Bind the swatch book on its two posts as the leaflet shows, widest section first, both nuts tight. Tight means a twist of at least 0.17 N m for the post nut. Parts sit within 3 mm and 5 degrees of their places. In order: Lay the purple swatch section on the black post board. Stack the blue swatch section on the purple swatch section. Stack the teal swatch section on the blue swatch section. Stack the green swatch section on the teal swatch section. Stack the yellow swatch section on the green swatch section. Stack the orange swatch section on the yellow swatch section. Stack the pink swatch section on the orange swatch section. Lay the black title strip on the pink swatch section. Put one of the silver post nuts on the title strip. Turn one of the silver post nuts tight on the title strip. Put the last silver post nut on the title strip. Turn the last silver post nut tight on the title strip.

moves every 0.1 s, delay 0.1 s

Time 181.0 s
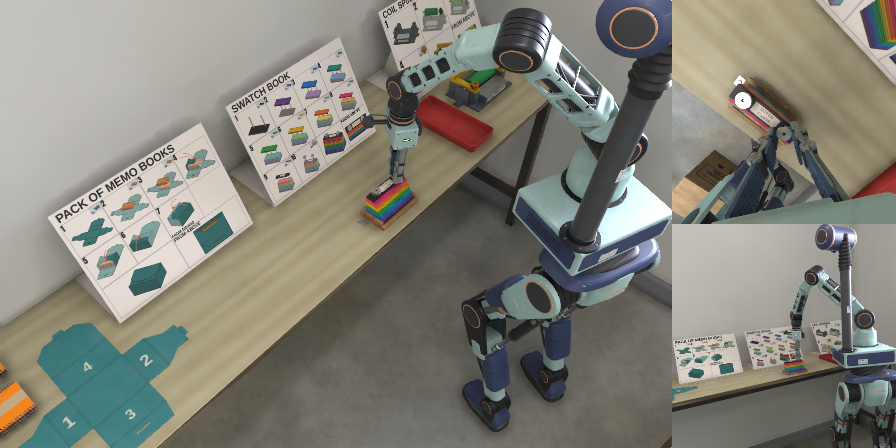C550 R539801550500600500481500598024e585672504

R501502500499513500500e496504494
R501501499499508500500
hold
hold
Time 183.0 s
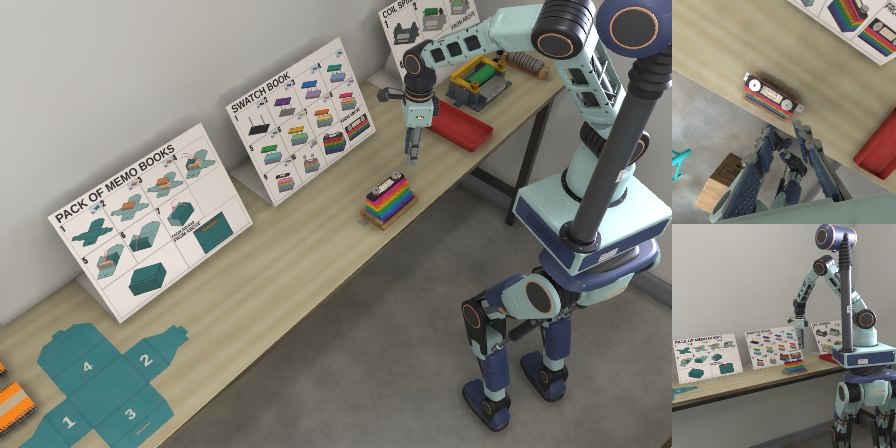C550 R548781547499600500495500600035e600661498

R507499497
R503500499
hold
hold
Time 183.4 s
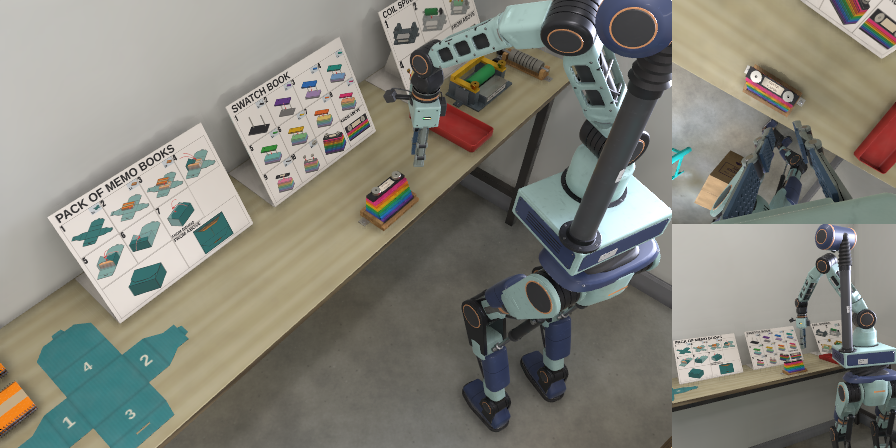C550 R551780546500600500495500600035e604658498

hold
hold
hold
hold
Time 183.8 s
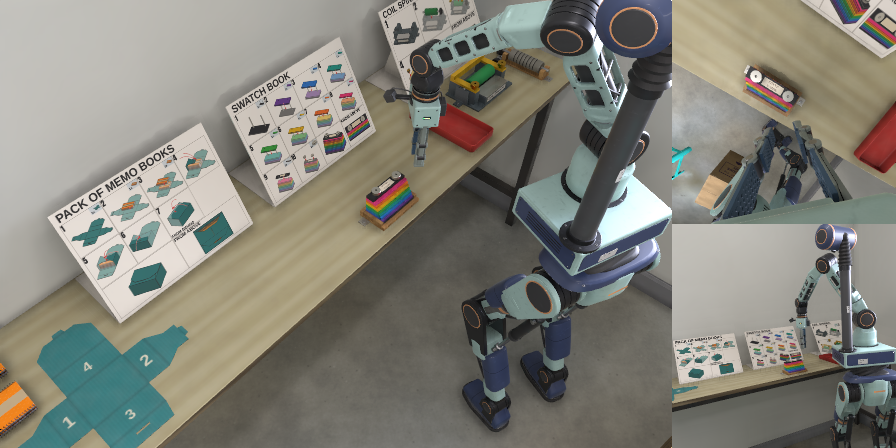C550 R551780546500600500495500600035e604658498

hold
hold
hold
hold
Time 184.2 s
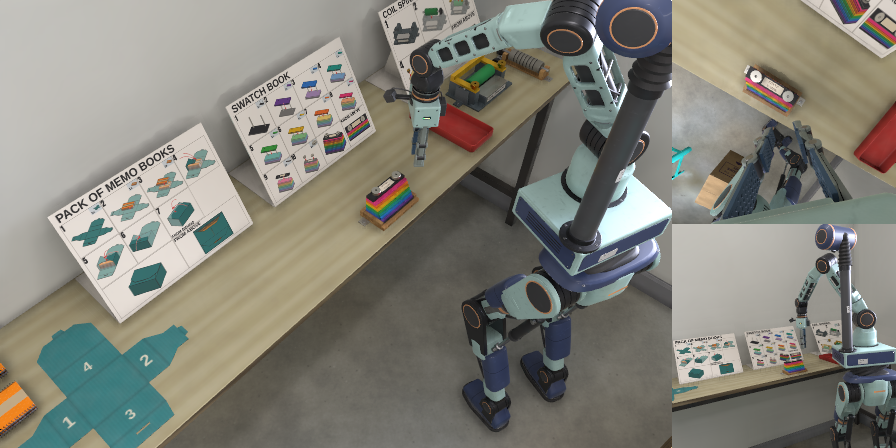C550 R551780546500600500495500600035e604658498

done
